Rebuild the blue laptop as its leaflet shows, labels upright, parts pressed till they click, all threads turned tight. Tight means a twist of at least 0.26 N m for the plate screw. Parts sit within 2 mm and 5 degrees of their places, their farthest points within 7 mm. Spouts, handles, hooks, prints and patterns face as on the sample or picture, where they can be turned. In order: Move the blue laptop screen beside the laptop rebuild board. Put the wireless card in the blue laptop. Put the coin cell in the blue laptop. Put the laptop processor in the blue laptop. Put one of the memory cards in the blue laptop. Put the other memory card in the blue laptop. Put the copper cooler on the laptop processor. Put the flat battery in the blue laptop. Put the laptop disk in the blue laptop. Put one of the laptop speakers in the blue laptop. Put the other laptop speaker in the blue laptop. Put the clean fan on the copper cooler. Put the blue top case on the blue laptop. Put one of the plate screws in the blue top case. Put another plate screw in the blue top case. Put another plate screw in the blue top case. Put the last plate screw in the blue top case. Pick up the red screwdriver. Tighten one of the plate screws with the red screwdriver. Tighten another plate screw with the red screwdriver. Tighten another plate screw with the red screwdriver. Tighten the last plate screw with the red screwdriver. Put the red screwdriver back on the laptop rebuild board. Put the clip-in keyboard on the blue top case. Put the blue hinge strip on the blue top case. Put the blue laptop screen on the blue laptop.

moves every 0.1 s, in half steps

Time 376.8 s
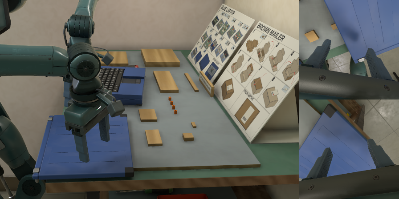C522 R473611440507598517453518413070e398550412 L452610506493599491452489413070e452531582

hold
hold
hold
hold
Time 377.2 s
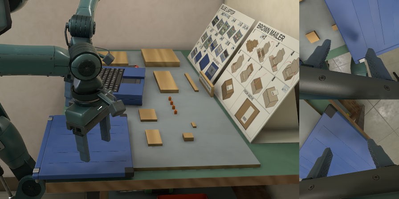C522 R474611441506598517454518413070e398550413 L453610506493599491453489413070e452531582

hold
hold
R500514500 L500510496
R498528500 L501520490
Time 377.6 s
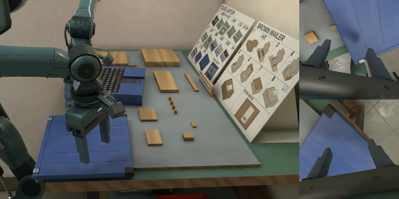C522 R473613441506598517453518413070e398550412 L453612506493599491452489413070e452531581

R500538500 L501530488
R500540500500502500500 L501532492
R500538500 L500532496
R500534500 L500528498
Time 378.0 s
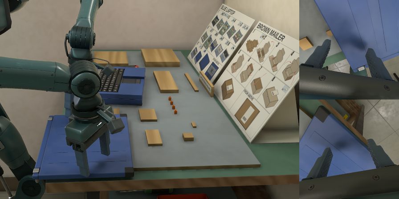C522 R473621441506598517453518414070e398553413 L453618504493599491452489413070e452536579

R500526500 L500522500
R500518500 L502514500
R500510504 L502508496
R499504510 L501504490
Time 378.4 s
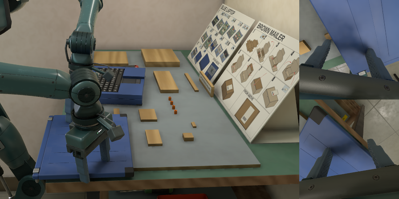C522 R473625442506598517453518414070e399555414 L453621504493599491453489413070e451538578

R498500514 L500500486
R498500514 L500500486
L502500486
R498500514
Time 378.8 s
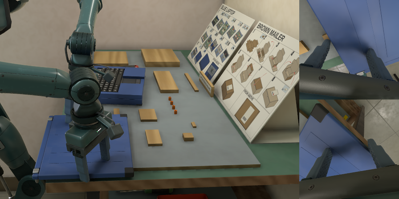C522 R473625442507599516453517413071e399555414 L453621503492599492453489412071e451538576

hold
hold
R498486514 L499486490
R498468514 L499468490
R500446514 L501446490
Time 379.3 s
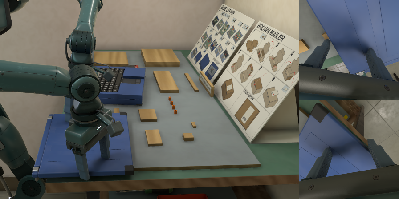C522 R473622442507599515453517413071e398554413 L453619503492599492453490412071e451537576

R500434516 L501434492
R503428525 L506426501
R508432537 L511430513
R514450558502502502500 L520450536496504498500
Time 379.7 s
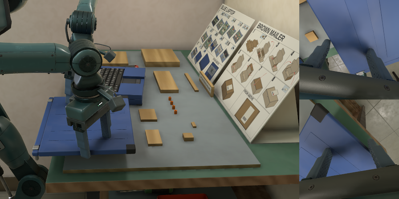C522 R474609444507599515453517413071e399550413 L454606505492599492453490412071e451529581

R520472577 L528474555
R523488585502504502500 L531488564496506498500
R524494587 L533494566496506498500
R522496587502504502500e549496532 L531496566496506498500
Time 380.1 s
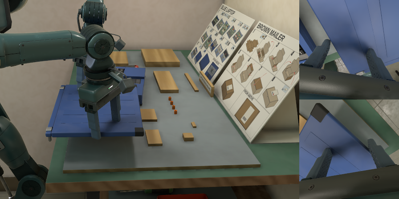C522 R479606459507599514451516414071e407550418 L460603520492599492451489413072e453527595

R522494587502504502500 L531496566494506497500
R522492587502506500500 L533496566494506497500
R522494587 L533496566496506498500
R522494587504504500500 L533496566496508498500e489498561
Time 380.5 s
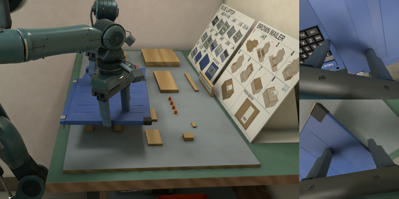C522 R484606474507599513449515415071e417550425 L467603536492599491449489415072e451528610

R522494587502506502500 L533496566e485494563
R522494587 L533496566494508499500
R522494587502506500500 L533496566
R522494587 L531496566496506498500
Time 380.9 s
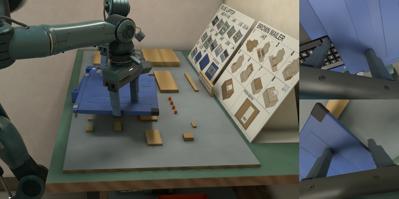C522 R488605490507599511446513417071e426550435 L474604552492599490446487416072e448528622

R522494587504504500500 L531496566496508498500
R522492587504506500500 L531496566
R522492587502506500500 L531496566494506499500
R522494587 L533496566494506499500
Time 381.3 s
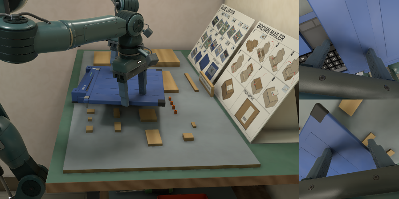C522 R493605505507599510443513419071e434550448 L480604568492599490444487418071e444530633

R523494585502504498500 L531496564496508498500
R521494581 L528496559496506498500
R520494573504504500500 L524496551496506500500e485500523
R515496560 L518498536
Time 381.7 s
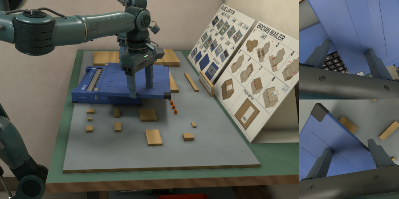C522 R498605520507599509442512420071e440550462 L486604583491599490442487419071e440531640

R511496546 L512498521
R505496529 L505498507
hold
hold
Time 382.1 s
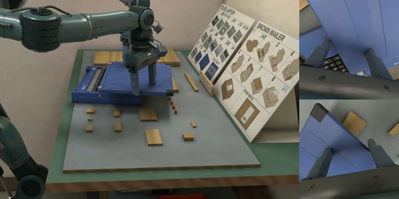C522 R499605524507599509441512420071e441550467 L488605588491599490442487420071e439531641

hold
R489496523 L490494499
R478496534 L479496510
R469498543 L470496521
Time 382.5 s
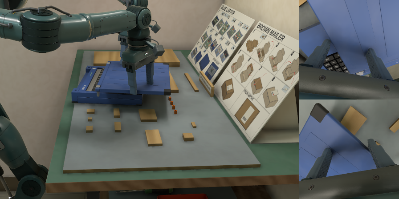C522 R497605527508599510441512420071e441550467 L485605590491599490442487420071e437531644

R462498548 L465496526
R460498552504500498500 L462496530496504498500
R460498554 L462496530
R460498554 L462496532
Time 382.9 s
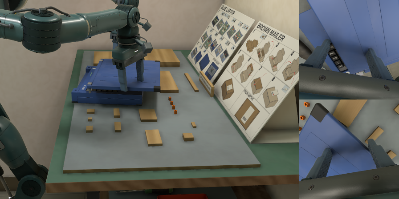C522 R489606535508599510442513420071e441550468 L478605599492599490442488420071e429532652

R458498554 L460498532
R458496554 L460498530
R458496554 L460498530496502498500
R460498552 L462496530
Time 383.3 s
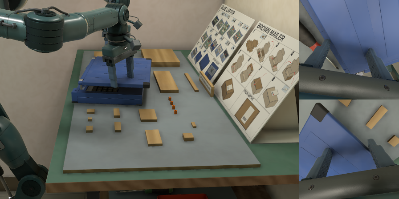C522 R481606544508599510442513420071e441551471 L469606607493599490442488419072e420533660

R464498548 L465498526
R473502539 L474502515
R483506528 L485506506
L494504497
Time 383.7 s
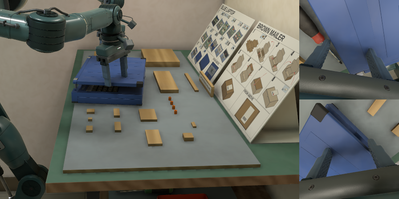C522 R476608549508599510442513420071e442552474 L465607612493599490442488419071e413535664

R494498513
hold
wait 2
R499496510 L499498488
R499498510 L499500488
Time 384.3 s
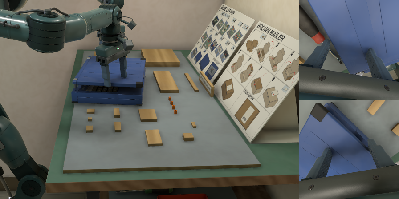C522 R476608549508599510442513420071e442552474 L465607613493599490442488419071e413535664

R499500510504502500500 L499502488
R497502512 L499504490496504500500
R497504512 L499504490
R497504512 L499504490
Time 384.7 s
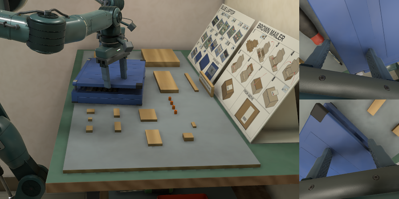C522 R476610549508599509442512420071e441553475 L465609612492599490442488420072e413536664

hold
hold
R499496512
hold
hold
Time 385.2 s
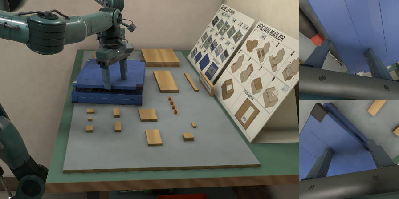C522 R476610549508599509442512420071e441553475 L465610613492599490442488420072e413536664

R497500510 L499502488
R497506510 L499508488
R499510512 L501510490
R499510512 L501510490e504494496
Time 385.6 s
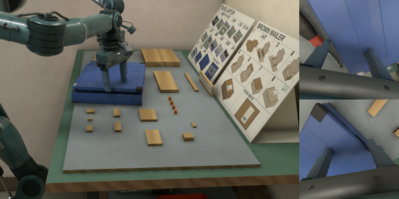C522 R476613549508599509442512420071e441554475 L465612613492599490442488420071e414536664

R497508512 L499508490
R497506510 L499506488
hold
R499500512
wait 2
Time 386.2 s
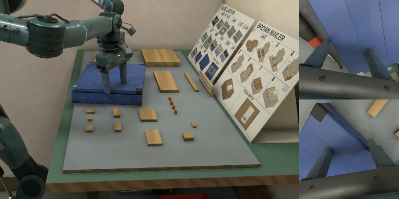C522 R476614549508599509442512420071e441555475 L465613612493599490442488420071e414536664

R497500506 L500502496
R498500500 L500500502
R499498494 L499498508
R499492490 L499492512
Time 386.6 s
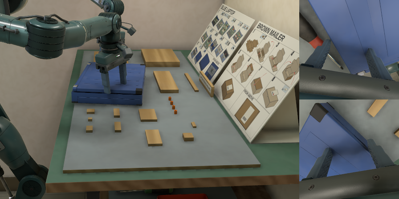C522 R475614548508599511442514420070e441556473 L465613613493599489441487420070e413536664

R499476488 L501476510
R497464494500500500460 L497464506
R484468498500500500460 L486468500500500498500
R466480502498500500460 L472480499502500498460
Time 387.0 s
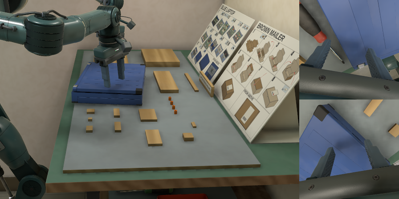C522 R474608547508599511441514420055e441553471 L463607615493599489441487421070e410535666

R441492505496500504460 L454492497507500495460
R425500508493500507460 L438502497511500493460
R417504507491500509463 L430508496513500491460
R417506507489500509500 L436510497513500491460
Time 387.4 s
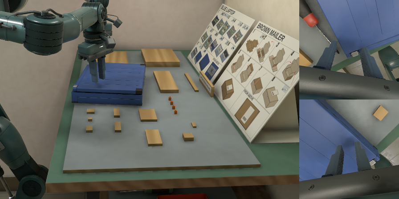C522 R459607548504600507441508420019e441552471 L452607614498600496440496420042e402538669

R417506507489500509500 L456518497509500495460
R423508507491500507500 L476524499504500498467
R445516506495500506500 L492518499
R470524503
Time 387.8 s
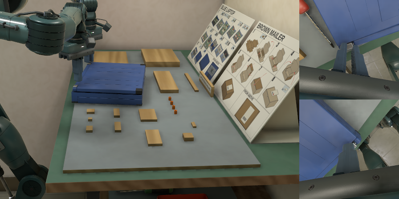C522 R444609549500600500441500419000e441554474 L445611613501600500440501420006e399539670

R488518501
R498508500
hold
hold
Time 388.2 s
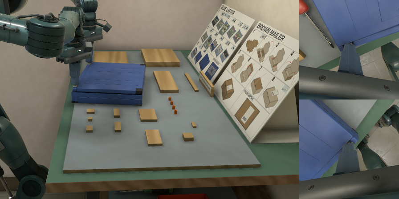C522 R442612549499600500441500419000e441555474 L445611613501600500440500420000e399539670

hold
hold
R500504500 L500506502e502488500
R500508500 L500510502
R500512500498500500500 L500514500
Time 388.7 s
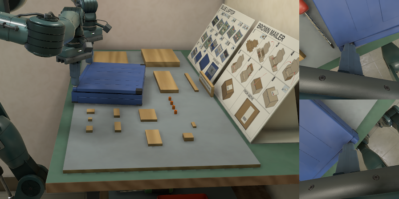C522 R442612549499600500441500420000e441554474 L445612613501600500440501420000e400538670

R500516500 L500516500
R500520500500500500500 L500522500
R500526502 L500526500
R500526500 L500526500
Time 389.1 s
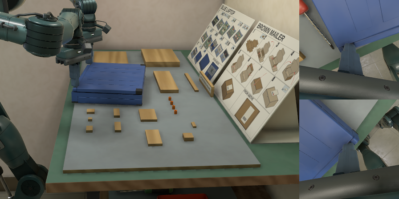C522 R442613549501600500441501420000e441555474 L445612613502600500440502420000e400538670

hold
hold
R500514500 L500516500
R500504500 L500506500
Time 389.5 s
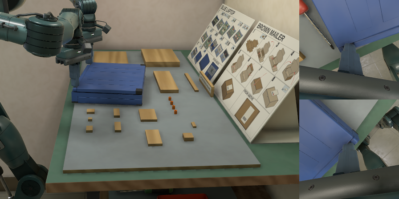C522 R442613549501600500441500420000e441555474 L445612613502600500440501420000e400538670

R500496500 L500496500
R500490500 L500490500
R500488500 L500490500
R500494500
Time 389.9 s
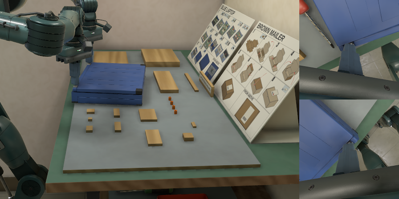C522 R442611549500600500441500420000e441554474 L445611613501600500440501420000e400538670

hold
hold
R513492491500500500540 L515490508500500500540
R530480479500500500540 L532480518500500500540
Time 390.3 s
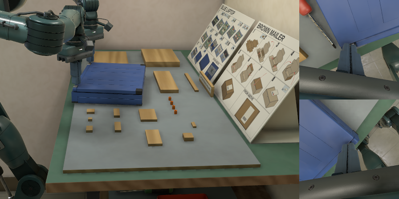C522 R444610548500600500441500420005e441553473 L447610615501600500440500420006e400538670

R548468467500500500540 L549468528500500500540
R561462461500500500540 L562460535500500502540
R567458455500500500540 L570456540500500502540
R570454453500500500540 L574454542500500500540
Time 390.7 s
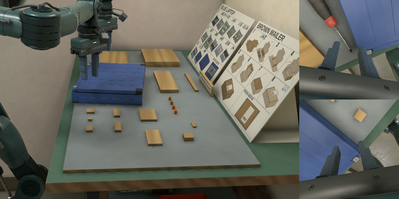C522 R457602539499600500441500420041e441548467 L461601623500600500440500420042e402536669

R565456455500500500540 L570456540500500500540
R559460458500500500540 L562460537500500500540
R548470467500500500540 L549468530500500498540
R533478478500500500540 L534478520500500498540e515486492
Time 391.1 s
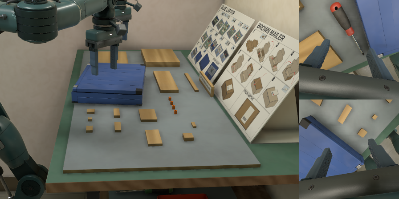C522 R469594532499600500441500420077e440543462 L473593630500600499440499420078e407533667

R517490490500500500538 L519490510500500500537
hold
R500500500
hold
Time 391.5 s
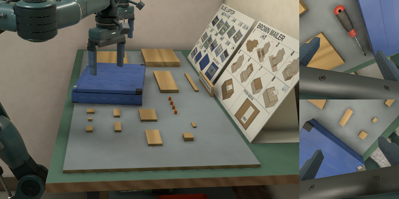C522 R471593531499600500441500420110e440543462 L474592631500600499440499420110e409532666

hold
R500502500
hold
hold
R500502500
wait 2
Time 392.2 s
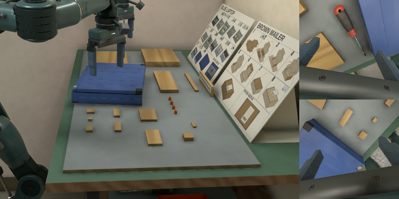C522 R471593531499600500441500420110e440543462 L474592631500600499440499420110e409532666

hold
hold
hold
hold
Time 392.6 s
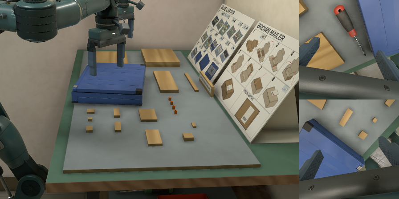C522 R471593531499600500440500420110e440543462 L474592631500600499440499420110e409532666

hold
